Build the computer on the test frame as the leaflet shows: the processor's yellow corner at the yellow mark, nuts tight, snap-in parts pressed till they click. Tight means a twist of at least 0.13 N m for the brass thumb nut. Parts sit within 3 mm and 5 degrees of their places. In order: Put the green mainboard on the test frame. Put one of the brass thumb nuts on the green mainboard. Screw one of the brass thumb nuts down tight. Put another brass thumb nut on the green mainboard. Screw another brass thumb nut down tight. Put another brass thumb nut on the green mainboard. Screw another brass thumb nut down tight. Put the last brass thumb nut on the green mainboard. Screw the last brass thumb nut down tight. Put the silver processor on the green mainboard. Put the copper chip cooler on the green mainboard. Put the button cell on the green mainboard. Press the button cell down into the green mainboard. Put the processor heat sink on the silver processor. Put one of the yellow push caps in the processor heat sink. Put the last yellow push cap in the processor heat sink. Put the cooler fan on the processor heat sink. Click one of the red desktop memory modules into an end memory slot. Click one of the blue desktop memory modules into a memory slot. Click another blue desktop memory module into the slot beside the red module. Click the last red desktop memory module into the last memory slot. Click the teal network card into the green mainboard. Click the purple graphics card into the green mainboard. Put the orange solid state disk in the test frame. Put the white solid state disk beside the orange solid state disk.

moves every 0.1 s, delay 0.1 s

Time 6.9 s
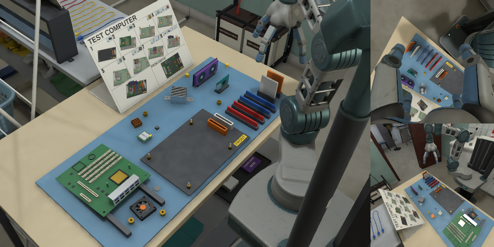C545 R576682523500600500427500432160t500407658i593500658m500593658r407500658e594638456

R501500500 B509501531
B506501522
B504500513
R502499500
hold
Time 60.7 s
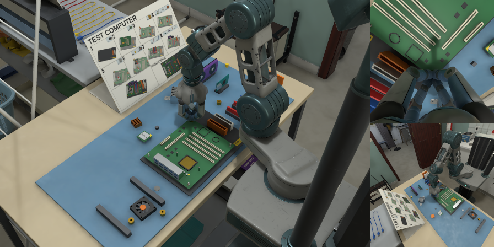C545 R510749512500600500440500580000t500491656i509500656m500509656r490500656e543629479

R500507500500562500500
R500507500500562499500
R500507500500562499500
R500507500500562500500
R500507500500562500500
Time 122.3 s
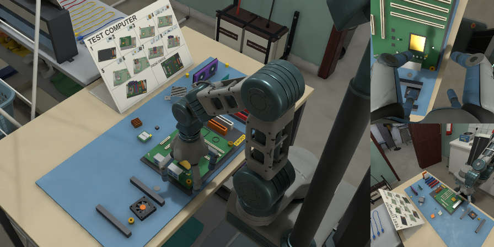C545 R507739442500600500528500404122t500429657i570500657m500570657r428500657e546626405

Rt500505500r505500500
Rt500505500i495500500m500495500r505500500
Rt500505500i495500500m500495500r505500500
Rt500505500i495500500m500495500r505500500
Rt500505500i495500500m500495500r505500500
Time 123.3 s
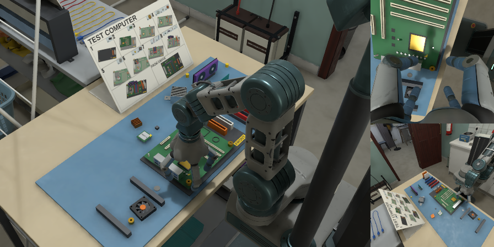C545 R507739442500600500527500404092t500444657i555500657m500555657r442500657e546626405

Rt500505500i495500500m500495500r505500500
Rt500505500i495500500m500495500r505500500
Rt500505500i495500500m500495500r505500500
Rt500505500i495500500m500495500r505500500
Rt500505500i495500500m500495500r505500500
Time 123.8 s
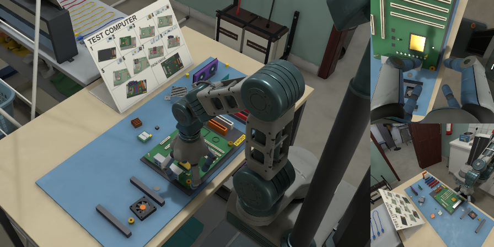C545 R507739442500600500527500404077t500452657i548500657m500548657r449500657e546626405

Rt500505500i495500500m500495500r505500500
Rt500505500i495500500m500495500r505500500
Rt500505500i495500500m500495500r505500500
Rt500505500i495500500m500495500r505500500
Rt500505500i495500500m500495500r505500500
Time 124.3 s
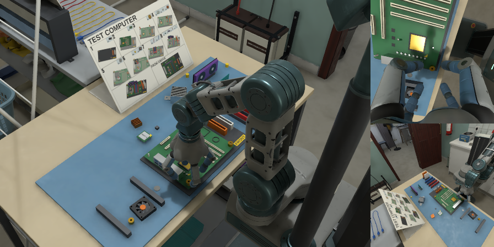C545 R507739442500600500527500404062t500460657i541500657m500541657r457500658e546626405

Rt500505500i495500500m500495500r505500500
Rt500505500i495500500m500495500r505500500
Rt500505500i495500500m500495500r505500500
Rt500505500i495500500m500495500r505500500
Rt500505500i495500500m500495500r505500500
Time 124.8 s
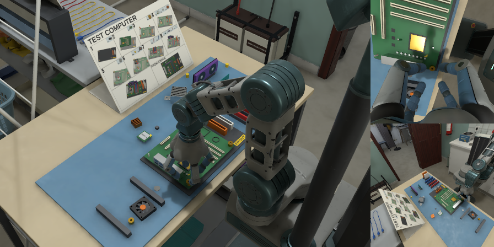C545 R507739442500600500527500404046t500468657i534500657m500534657r464500657e546626405

Rt500505500i495500500m500495500r505500500
Rt500505500i495500500m500495500r505500500
Rt500505500i495500500m500495500r505500500
Rt500505500i495500500m500495500r505500500
Rt500505500i495500500m500495500r505500500
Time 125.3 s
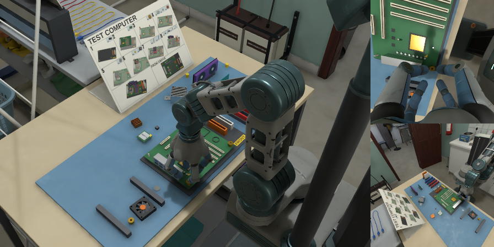C545 R507739442500600500527500404031t500476658i526500657m500526657r471500657e546626405

Rt500505500i495500500m500495500r505500500
Rt500505500i495500500m500495500r505500500
Rt500505500i495500500m500495500r505500500
Rt500505500i495500500m500495500r505500500
Rt500505500i495500500m500495500r505500500
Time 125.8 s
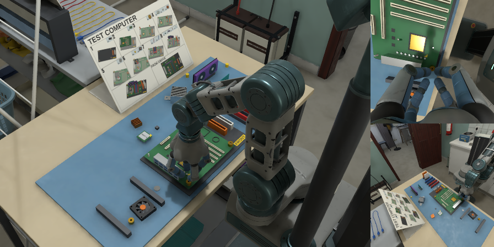C545 R507739442500600500527500404016t500484658i519500657m500519657r479500658e546626405

Rt500505500i495500500m500495500r505500500
Rt500505500i495500500m500495500r505500500
Rt500506500i495500500m500495500r505500500
Rt500505500i495500500m500495500r505500500
R500505500i494500500m500495500r506500500
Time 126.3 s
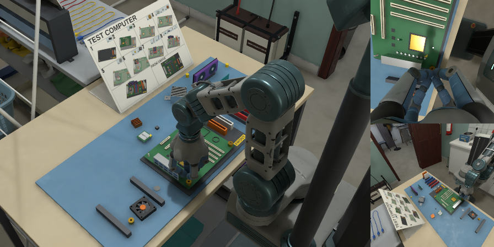C545 R507739442500600500527500404002t500491659i513500658m500512658r485500658e546626405

R500517500i493500499m500494500r506500500
R500521500500497500500i493500498r507500499e488504511
R500513500500492501500t500505497i493500496m500495497r506500497e495505505
R501504500500488501500t500506497i491500496m500493496r508500496
R501500500500486500500t500506497i491500496
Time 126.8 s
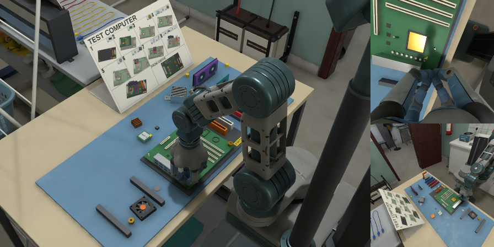C545 R507746442500600500535500406000t500491659i512500660m500510659r487500659e542627408

R500500501500486500500t500506497i490500495m500492496r508500496
R500501500500486500500i491500495
R500503500500489500500m500493496
R500507500500494500500
R500509500500509500500t500505497
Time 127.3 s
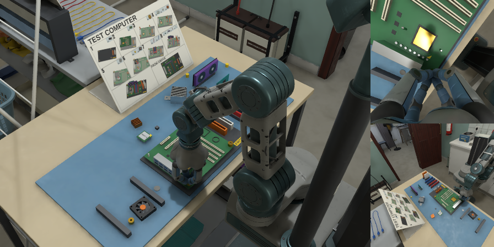C545 R507747442500600500555500417000t500491659i512500659m500510659r488500659e541627409

R500505500500535500500
R501504500500554500500t500508495i486500493m500488494r512500493
R500504500500560500500t500509495i485500492m500487493r514500492
R500504500500561500500t500512495i484500492m500486493r515500492
R500504500500562500500i483500491m500485492r516500492
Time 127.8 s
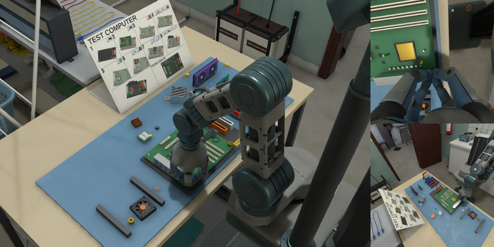C545 R507748442500600500483500402000t500492658i512500659m500509658r488500658e541627410

R500504500499562500500t500513494i481500490m500484491r517500491
R500504499499561500500t500514493i480500489m500482490r518500490
R500504499499561500500t500515492i479500488m500481489r520500489
R499505499499561500500i477500487m500480488r521500488
R499505499499562500500t500516491i476500486m500479487r522500487
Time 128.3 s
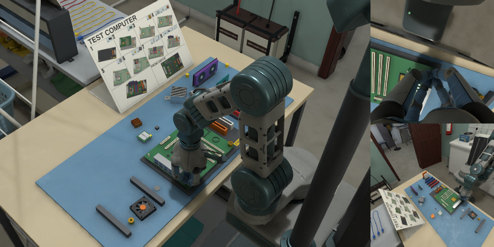C545 R507748442500600500404500473000t500493659i511500659m500509658r489500659e541627410

R499505500500562500500t500517490i475500485m500477486r523500486
R499505500500561500500i474500484m500476485r524500485
R499505500500561500500t500519489i473500483m500475484r525500484
R499505500500562501500i472500482m500474483r526500483
R500505500500562501500t500520488i471500481m500473482r527500482
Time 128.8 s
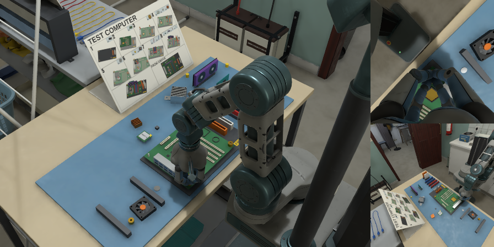C545 R507748442501600500434500575000t500493659i511500659m500509658r489500658e540627410

R500505501500561501500t500521487i470500480m500472481r528500481
R500505501500561500500i469500479m500471480r529500480
R500505501500562500500t500522486i468500478m500470479
R500505501500562500500t500523485i467500477m500469478r531500478
R500505501500562500500t500524485i466500476m500468477
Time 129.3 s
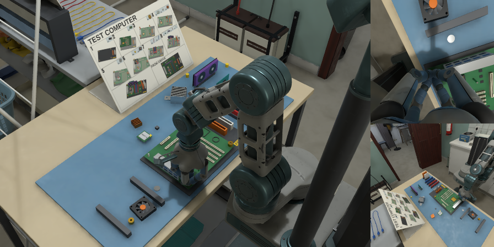C545 R507748442500600500539500592000t500493659i511500659m500509658r489500658e540627410

R500505501500561500500t500524484i466500475m500467476r532500477
R500505501500561499500t500525483i465500474m500466475r533500475
R501505500500562499500t500526483i464500473m500465474r534500475
R501505500501562499500t500527482i463500472m500464473r535500474
R501505500501562500500i462500471m500464472r536500473
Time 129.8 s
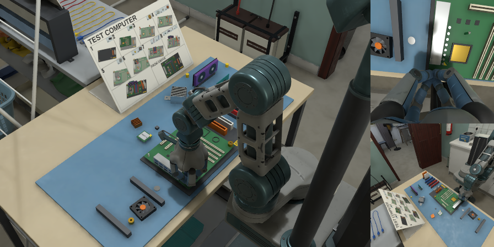C545 R507748442500600499600500505000t500492659i510500659m500509658r490500658e540627410

R501505500500550500500t500528481i461500470m500463471r537500472
R501505500500527499500t500529480i461500468m500462469r537500470
Ri460500467m500461468r538500469
Rt500530479i459500466m500460467r539500468
Rt500530478i458500465m500459466r540500467
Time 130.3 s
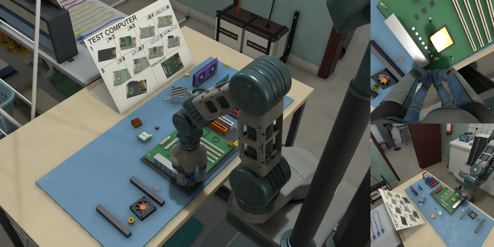C545 R507748442500600500587500450000t500493659i510500659m500509658r490500658e540627410

R501502500t500531477i458500464m500459465r540500466
R501496500t500532477i457500463m500458464r541500465
R501493500499489500500t500532476i456500462m500457462r542500464
R501493500500466500500r542500463e507503492
R501494500500447500500t500531476
R500499499500440500500
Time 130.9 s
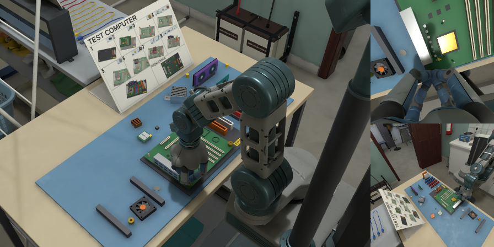C545 R507746442500600500598500481000t500493658i510500659m500508658r490500658e542627408

R499501501500440500500
R500501501500440500500t500530477i456500461
R501500500500439500500
R500501500500439500500
R500501500500439500500t500528478i458500464m500460465r540500466
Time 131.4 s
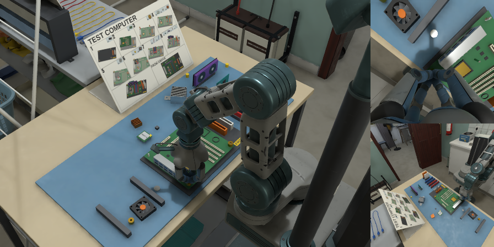C545 R507746442500600500560500580000t500493658i510500659m500508658r490500658e542628408

R500500500500440500500t500523483i465500473m500467474r533500474
R500500500500440500500t500517488i473500481m500475482r525500482
R500500500500439500500t500511493i482500488m500484489r516500489
R500501500500439500500t500505497i491500494m500493495r507500495
R500501500500440500500t500503498i494500496m500496497r504500497e499502498
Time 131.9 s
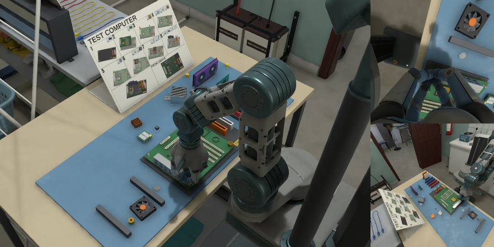C545 R507746442500600500453500589000t500492658i511500658m500509658r489500658e542627408

R500500501500440499500t500503498i494500497
R502500499500439499500r505500498
R500500501500439500500i494500497
R499501501500440500500m500495497
R500500499500440500500t500503498r505500497
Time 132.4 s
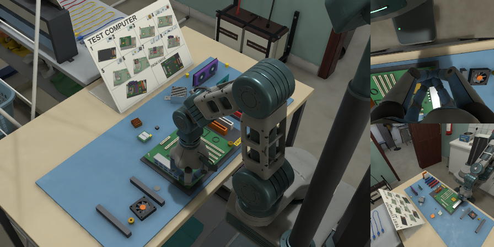C545 R507746442500600500400500497000t500491658i512500658m500510657r487500658e542628408

R500500500500439500500
R500500501500439500500
R500500500500439500500
R500500500500440500500
R500501500500440500500
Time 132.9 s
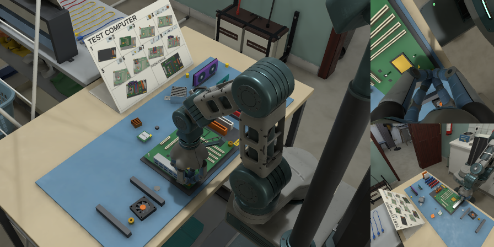C545 R507746442500600500460500409000t500491657i512500658m500510657r487500657e542627409

R500501500500439500500i495500497
R500500500500439500500r504500498
R501502500500451501500t500503498
R501507500500475501500
R500509500500504500500
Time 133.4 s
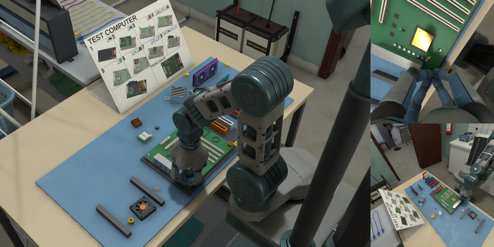C545 R507747442500600500554500416000t500491657i512500658m500510657r487500657e541627410

R500506500500534500500t500499500i499500500m500499500r501500500e498505498
R500504500500553500500t500495501i498500500e509513494
R500504500500561500500i499500500m500498501r502500500e508510497
R500504501500563500500i501500499m500497500r504500500e502504501
R500504501500563499500i500500499
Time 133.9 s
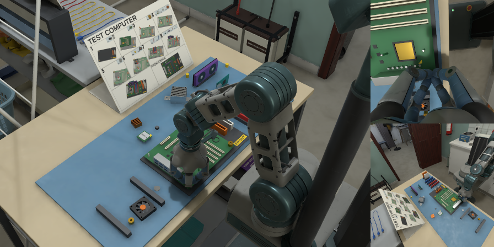C545 R507748442499600500483500401001t500489656i514500659m500509657r486500658e543630409

R500504501500562499500t500501499i492500496m500494497r507500496
R501504501500562499500t500503498i489500495m500493496r508500494
R501504501500562499500
R501504501500562500500m500493496r508500495
R502504501500562500500t500503499i489500495m500491496r510500496
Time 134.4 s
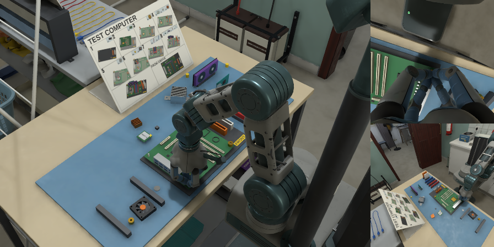C545 R507748442500600500404500472001t500489656i512500658m500509657r487500657e542629409

R502503501500562499500t500504498i488500494m500490495r511500495
R502504500499562499500t500505498i486500493m500489494r512500494
R502504500499562500500t500506497i485500492m500487493r513500493
R502504500500562500500t500507497i484500492m500486493r514500492e500502501
R501504499500562499500t500508496i483500491m500485492r516500491e499503501
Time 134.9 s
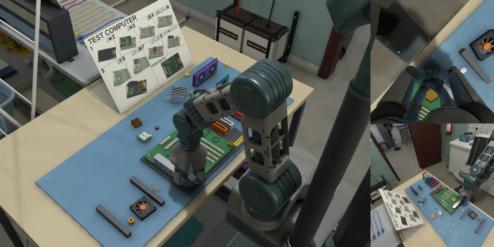C545 R507748442499600500434499575000t500489656i512500657m500508657r488500657e541629409

R501504499499562499500i482500490m500484491r517500491e501503501
R501504499499561500500t500509495i481500489m500483490r518500490
R501504499500561500500t500510495i480500488m500482489r519500489
R500504499500562500500t500510494i479500487m500481488r520500488
R500504499499562500500t500511494i478500487m500480488
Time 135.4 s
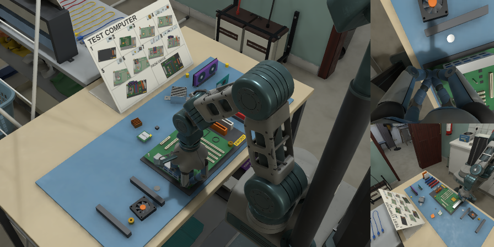C545 R507748442500600501538499592000t500490656i511500657m500508656r489500657e542629409

R500504499499562500500i477500486m500479487r522500487
R500504499499561500500t500512493i476500485m500478486r523500486
R500504499500561500500t500513492i475500484m500477485r524500485
R499504499500562500500t500514492i474500483m500476484r525500484e499502501
R499504500500562500500t500515491i473500482m500475483r525500483e500503501
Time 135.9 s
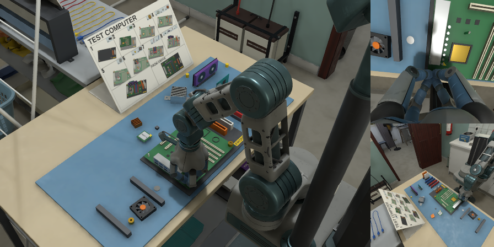C545 R507748442500600500600500506000t500490656i511500657m500508656r489500657e541629410

R499504500500550500500i472500481m500474482r526500482
R499504500500527500500t500516490i471500480m500473481r527500481
Ri470500479m500472480r528500480
Rt500517489i469500478m500471479r529500479
Rt500518488i469500477m500470478r530500478
